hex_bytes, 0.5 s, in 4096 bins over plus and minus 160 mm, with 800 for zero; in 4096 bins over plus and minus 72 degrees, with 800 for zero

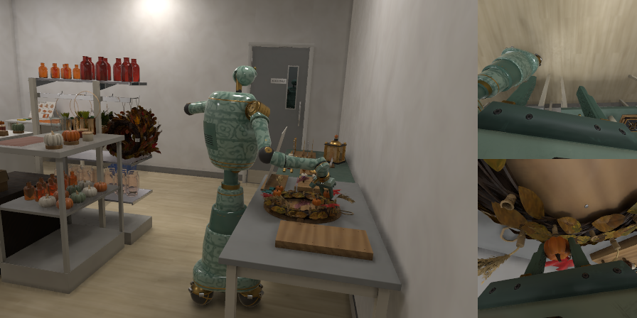R 522 598 1857, 34 88 34, -71 1 70, 42. L -102 359 2756, 0 100 0, 45 0 89, 80. Base. Camera 683, 1 22 98, 100 -4 0

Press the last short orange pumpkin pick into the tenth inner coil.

7F48067DD800800800B5880080080080080080045F800800800
